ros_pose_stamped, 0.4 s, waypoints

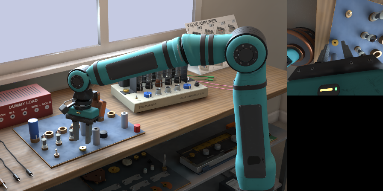R 608 295 58, -3 11 -99, 97 25 -1, 39. Camera -352 1100 762, 59 -70 -40, -76 -64 1
pose: {position: {x: 0.6077, y: 0.2955, z: 0.0582}, orientation: {x: -0.612, y: -0.789, z: -0.034, w: 0.048}}
gripper: {position: 0.0395}

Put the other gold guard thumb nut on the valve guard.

pose: {position: {x: 0.6065, y: 0.2951, z: 0.0247}, orientation: {x: -0.615, y: -0.786, z: -0.036, w: 0.050}}
